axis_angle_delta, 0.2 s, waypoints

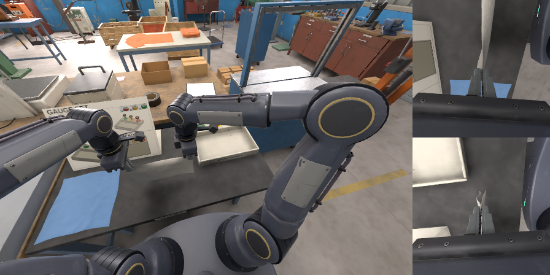R 353 -26 970, 0 1 -100, -100 1 0, 3. L 355 199 970, 0 0 -100, -100 1 0, 2. Base. Camera 47 -17 1427, 63 -15 -76, -23 -97 0

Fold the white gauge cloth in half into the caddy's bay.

right position: 1.7 -9.4 1.8; rotation: -0.72 0.22 0.66 0.6; gripper: 0.0
left position: 1.6 -9.3 1.7; rotation: -0.01 0.62 0.78 0.5; gripper: 0.0
base: 0.0 0.0 0.0
